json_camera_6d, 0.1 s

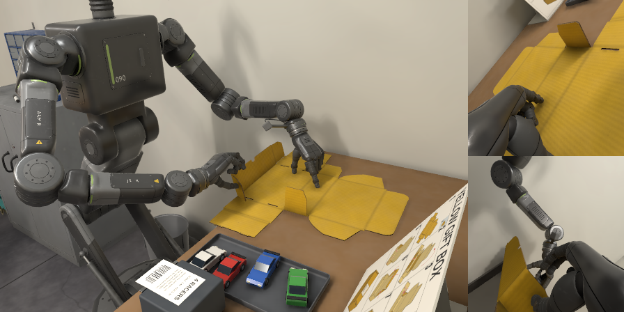R 10 57 1096, 71 37 60, 24 -93 29, 42, tips 16 18 124, 24 74 125, 6 75 126, -10 40 67, -21 39 60. L 228 68 1211, 5 91 41, -49 -34 80, 68, tips 15 9 123, 15 -105 124, 6 -43 75, -10 -40 66, -21 -39 60. Base. Camera 1390, -5 -91 -41
{"right": {"position": [0.010, 0.057, 1.096], "rotation": [-0.660, 0.067, 0.749, 0.236, -0.927, 0.291], "gripper": 0.042, "thumb": [0.016, 0.018, 0.124], "index": [0.024, 0.074, 0.125], "middle": [0.006, 0.075, 0.126], "ring": [-0.010, 0.040, 0.067], "little": [-0.021, 0.039, 0.060]}, "left": {"position": [0.228, 0.068, 1.211], "rotation": [-0.871, 0.246, -0.425, -0.488, -0.339, 0.805], "gripper": 0.068, "thumb": [0.015, 0.009, 0.123], "index": [0.015, -0.105, 0.124], "middle": [0.006, -0.043, 0.075], "ring": [-0.010, -0.040, 0.066], "little": [-0.021, -0.039, 0.060]}, "base": [0.000, 0.000, 0.000]}

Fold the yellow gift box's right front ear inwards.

{"right": {"position": [0.035, 0.040, 1.119], "rotation": [-0.657, 0.071, 0.750, 0.237, -0.926, 0.295], "gripper": 0.040, "thumb": [0.015, 0.019, 0.124], "index": [0.024, 0.074, 0.125], "middle": [0.006, 0.075, 0.126], "ring": [-0.010, 0.040, 0.066], "little": [-0.021, 0.039, 0.059]}, "left": {"position": [0.225, 0.077, 1.216], "rotation": [-0.870, 0.243, -0.429, -0.490, -0.322, 0.810], "gripper": 0.068, "thumb": [0.019, 0.009, 0.123], "index": [0.016, -0.105, 0.124], "middle": [0.006, -0.044, 0.075], "ring": [-0.010, -0.040, 0.066], "little": [-0.021, -0.039, 0.061]}, "base": [0.000, 0.000, 0.000]}
